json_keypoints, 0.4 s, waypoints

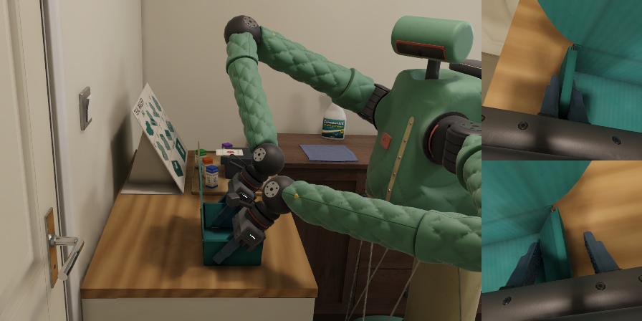R 727 88 31, 62 -13 -78, -20 -98 0, 60. L 769 292 26, 65 -13 -75, -19 -98 0, 9. Camera 1033 1337 647, -27 -90 -33, -96 27 4
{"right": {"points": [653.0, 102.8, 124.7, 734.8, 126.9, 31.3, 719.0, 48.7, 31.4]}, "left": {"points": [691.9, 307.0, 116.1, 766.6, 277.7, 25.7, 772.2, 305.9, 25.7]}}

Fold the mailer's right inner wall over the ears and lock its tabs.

{"right": {"points": [651.7, 101.2, 114.5, 734.0, 105.2, 25.1, 726.1, 66.0, 25.0]}, "left": {"points": [690.8, 307.1, 114.0, 767.0, 279.3, 24.7, 771.8, 303.2, 24.8]}}
